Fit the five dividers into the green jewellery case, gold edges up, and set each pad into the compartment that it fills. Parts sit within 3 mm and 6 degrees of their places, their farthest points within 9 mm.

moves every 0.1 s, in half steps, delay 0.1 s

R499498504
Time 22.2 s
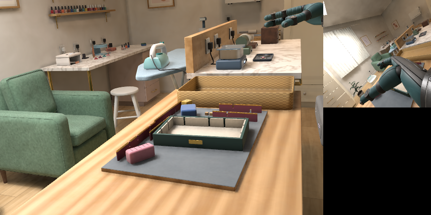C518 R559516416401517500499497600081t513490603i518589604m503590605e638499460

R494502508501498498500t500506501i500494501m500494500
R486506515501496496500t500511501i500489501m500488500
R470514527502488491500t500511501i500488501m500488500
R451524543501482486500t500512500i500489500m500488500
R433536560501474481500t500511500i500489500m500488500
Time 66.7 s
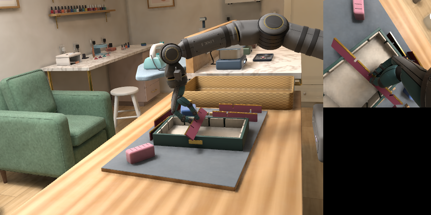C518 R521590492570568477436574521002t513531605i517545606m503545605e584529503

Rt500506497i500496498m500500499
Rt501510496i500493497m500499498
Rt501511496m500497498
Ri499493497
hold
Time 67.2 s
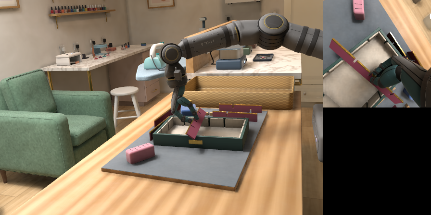C518 R521590492570568477436574521000t513532604i518544605m503545605e584529503

hold
Ri500494498
hold
hold
Rt501509497
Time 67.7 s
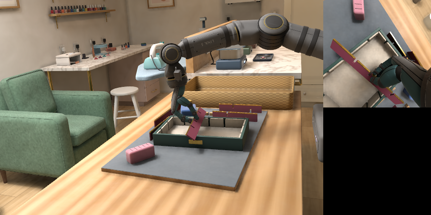C518 R521590492570568477436574521000t513532604i518544605m503545604e584529503

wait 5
R500490500
R500480500
R500466500
R500458503
R500458503
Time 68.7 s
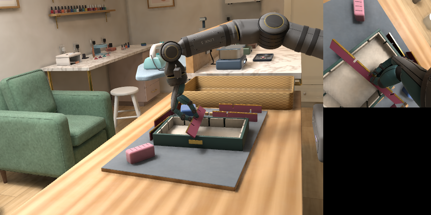C518 R521588492570568477436574521000t513532604i518544605m503545604e584528503

R502464501
R500476500
hold
hold
hold
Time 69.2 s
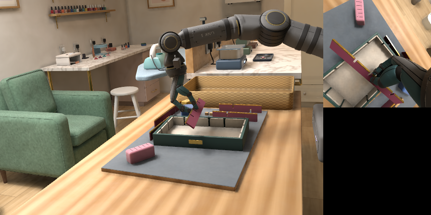C518 R521581492570568478435574521000t513532604i518544605m503545604e585526502

hold
R502498501502498504500
R501498498503496510500
R502496497507492520500
R504496495507488530500
R506494495510486540500
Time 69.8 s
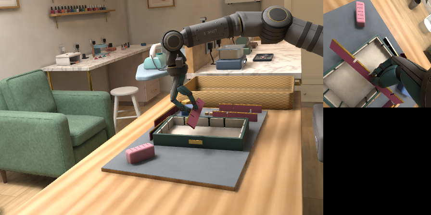C518 R521581492566573481430569521000t513532604i518544605m503545604e586524503

R506494495509484544500
R506494492509482544500
R505496494509480544500
R505496494508480543500
R505496494505480544500
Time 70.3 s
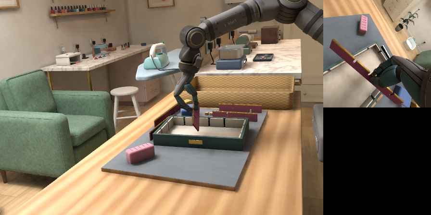C518 R521581491543590493411543515000t513532604i518544605m503545604e599511508

R506496492505480541500
R506498492503480540500
R505498494501482538500
R506498495500482537500
R505498496498482536500
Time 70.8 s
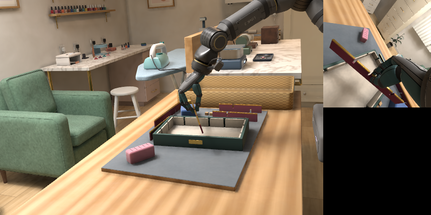C518 R521581490516599500401516502000t513532604i518544605m503545604e610503510

R504498495498480533500
R504500495497480530500
R504500495497480530500
R504500495496480529500
R504500498496480529500
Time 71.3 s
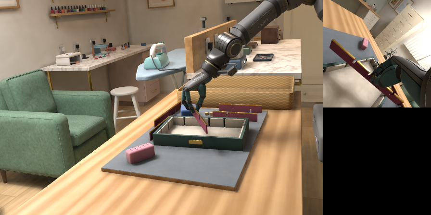C518 R521581489493600499401493489000t513532604i518544605m503545604e617499510

R504500495495480526500
R504502495495480524500
R502502497495482521500
R502502497495482521500e504504511
R501500498493482520500e501504508
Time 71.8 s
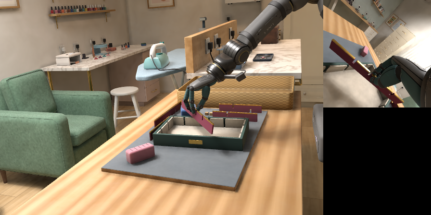C518 R522581487476597494406475476000t513532604i518544605m503545604e620498510

R502502497494480518500
R501502496494480515500e498512516
R501504496494480515500
R500502497495480514500
R501502496493480512500
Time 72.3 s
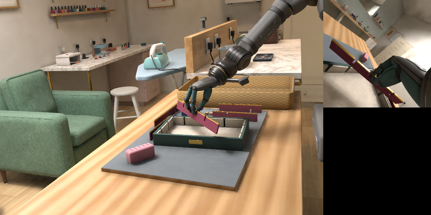C518 R521581486466593485414463465000t513532604i518544605m503545604e621500513

R500500497494480511500
R501502496494480508500
R500500497497480508500
R501502496496480505500
R500502497496482505500
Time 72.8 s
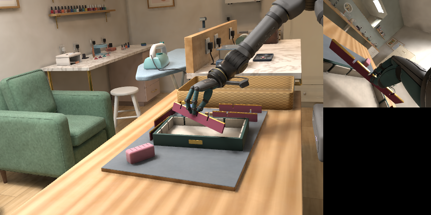C518 R521582485462590477423456455000t513532604i518544605m503545604e620503517

R500502497498482503500
R498502496499482502500
R498502496500480500500
R498502496501480498500
R498502496501480498500
